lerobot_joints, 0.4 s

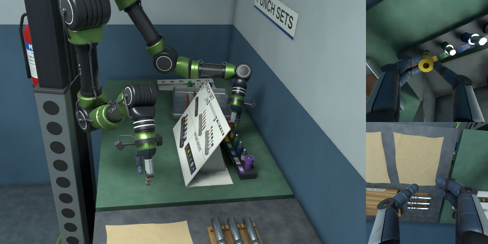R joints 44 -7 138 -15 -94 -162, 307 -478 1098, 0 0 -100, -37 93 0, 34, tips 0 -26 146, 12 25 147, -12 25 147. L joints -2 26 65 40 -98 82, 604 129 923, -1 0 -100, -24 -97 0, 21, tips 0 19 146, 12 -19 147, -12 -19 146. Torso joints 759. Base. Camera 453 -1310 1798, -5 85 -52, 100 8 4
{"right_j1.pos": 43.9, "right_j2.pos": -6.8, "right_j3.pos": 138.2, "right_j4.pos": -15.4, "right_j5.pos": -93.8, "right_j6.pos": -162.1, "right_grip.pos": 27, "right_thumb_x.pos": 0.0, "right_thumb_y.pos": -26.0, "right_thumb_z.pos": 145.5, "right_index_x.pos": 11.5, "right_index_y.pos": 25.0, "right_index_z.pos": 146.6, "right_middle_x.pos": -11.5, "right_middle_y.pos": 25.3, "right_middle_z.pos": 146.5, "left_j1.pos": -2.5, "left_j2.pos": 25.8, "left_j3.pos": 65.3, "left_j4.pos": 39.5, "left_j5.pos": -98.2, "left_j6.pos": 82.0, "left_grip.pos": 17, "left_thumb_x.pos": 0.0, "left_thumb_y.pos": 19.3, "left_thumb_z.pos": 145.7, "left_index_x.pos": 11.5, "left_index_y.pos": -19.2, "left_index_z.pos": 146.8, "left_middle_x.pos": -11.5, "left_middle_y.pos": -18.6, "left_middle_z.pos": 146.2, "t1.pos": 758.5, "forward.pos": 0.0, "left.pos": 0.0, "turn_left.pos": 0.0}

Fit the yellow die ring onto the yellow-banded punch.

{"right_j1.pos": 43.9, "right_j2.pos": -6.8, "right_j3.pos": 138.2, "right_j4.pos": -15.4, "right_j5.pos": -93.8, "right_j6.pos": -162.1, "right_grip.pos": 27, "right_thumb_x.pos": 0.0, "right_thumb_y.pos": -26.2, "right_thumb_z.pos": 145.8, "right_index_x.pos": 11.5, "right_index_y.pos": 25.3, "right_index_z.pos": 146.8, "right_middle_x.pos": -11.5, "right_middle_y.pos": 25.6, "right_middle_z.pos": 146.7, "left_j1.pos": -2.5, "left_j2.pos": 25.9, "left_j3.pos": 64.0, "left_j4.pos": 39.4, "left_j5.pos": -97.4, "left_j6.pos": 81.2, "left_grip.pos": 5, "left_thumb_x.pos": 0.0, "left_thumb_y.pos": 8.0, "left_thumb_z.pos": 142.2, "left_index_x.pos": 11.5, "left_index_y.pos": -9.2, "left_index_z.pos": 143.8, "left_middle_x.pos": -11.5, "left_middle_y.pos": -9.8, "left_middle_z.pos": 143.2, "t1.pos": 758.6, "forward.pos": -0.1, "left.pos": 0.1, "turn_left.pos": 0.0}
